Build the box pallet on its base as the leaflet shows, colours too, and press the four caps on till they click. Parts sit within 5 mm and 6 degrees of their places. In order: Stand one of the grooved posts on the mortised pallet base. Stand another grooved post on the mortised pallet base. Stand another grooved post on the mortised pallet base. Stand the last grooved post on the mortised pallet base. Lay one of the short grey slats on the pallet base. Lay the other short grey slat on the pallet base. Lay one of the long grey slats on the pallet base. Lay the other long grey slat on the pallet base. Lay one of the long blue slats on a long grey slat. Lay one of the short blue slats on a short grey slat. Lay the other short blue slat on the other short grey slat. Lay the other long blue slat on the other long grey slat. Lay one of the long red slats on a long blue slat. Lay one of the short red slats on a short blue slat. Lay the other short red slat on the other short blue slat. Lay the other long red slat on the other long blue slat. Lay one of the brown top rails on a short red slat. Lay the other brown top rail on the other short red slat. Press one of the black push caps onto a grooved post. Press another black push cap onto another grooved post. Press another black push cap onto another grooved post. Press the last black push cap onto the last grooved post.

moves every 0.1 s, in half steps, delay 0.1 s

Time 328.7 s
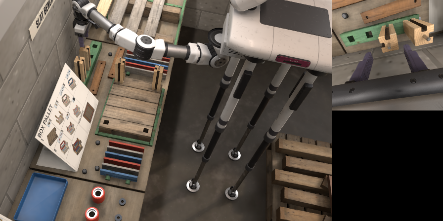C554 R430837591500600501483501401064e505789540

R498558496
R498560498
R500560498
R500556498
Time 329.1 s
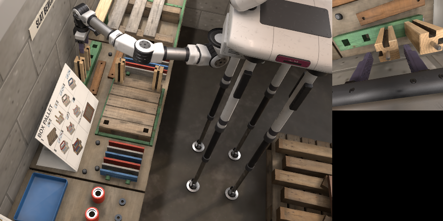C554 R430849590500600501483501401064e504795539

R500546500
R500534500
R500518500
hold
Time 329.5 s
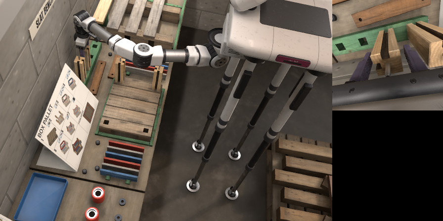C554 R430858590500600501484501401064e504800538

hold
R500500500500500500460
R500500500500500500460
R500500500500500500460
hold
R500500500500500500460
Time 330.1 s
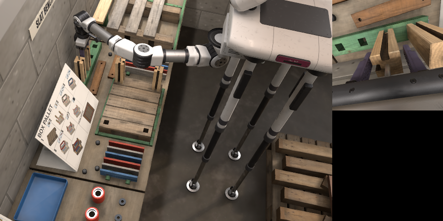C554 R430858590500600501484501401054e504800537

R500500500500500500460
R500496500500500500490
R500472500500500500490
R500440502500500500490
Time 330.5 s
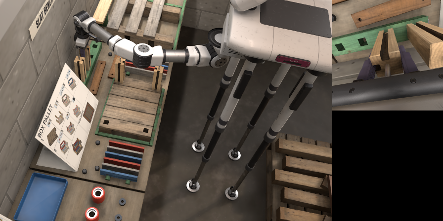C554 R430858590500600501484501401044e504800537

R500404502
R502382500
R502368498
R507370493500496500500
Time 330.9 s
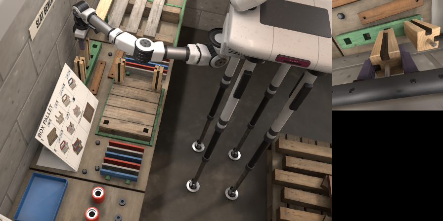C554 R430840590500600501484501401044e504791539

R520388476500488500500
R538416451500480500500
R559456425500470500500
R574492406500460500500
